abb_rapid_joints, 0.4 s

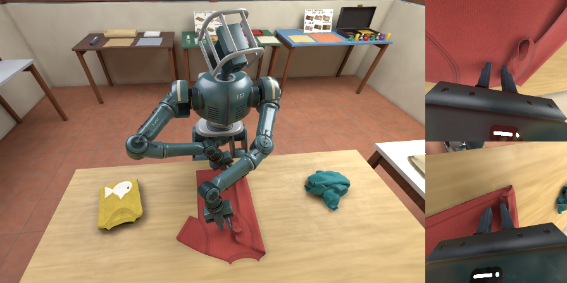R joints 81 34 -110 132 -122 45 -74, 275 14 29, 1 54 -84, -1 84 54, 20. L joints 74 -16 -83 41 -130 94 -122, 558 -54 29, 24 31 -92, -5 95 31, 22. Torso joints 349. Base. Camera 887 -144 842, -71 7 -70, 10 100 1
T_ROB_R: MoveAbsJ [81.3,34.1,-109.6,131.9,-121.6,45.2,-74.2], vmax, fine, tool0;
T_ROB_R: g_MoveTo 19.5;
T_ROB_L: MoveAbsJ [74.2,-16.4,-83.1,41.3,-130.3,94.0,-122.1], vmax, fine, tool0;
T_ROB_L: g_MoveTo 22.0;
Set_torso [349.2];
Set_base [0.0,0.0,0.0];

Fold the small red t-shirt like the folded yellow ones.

T_ROB_R: MoveAbsJ [89.2,35.7,-111.7,134.4,-112.9,50.7,-76.3], vmax, fine, tool0;
T_ROB_R: g_MoveTo 27.0;
T_ROB_L: MoveAbsJ [73.9,-13.2,-80.5,48.5,-129.6,90.5,-118.9], vmax, fine, tool0;
T_ROB_L: g_MoveTo 25.0;
Set_torso [347.2];
Set_base [0.1,-0.1,0.0];
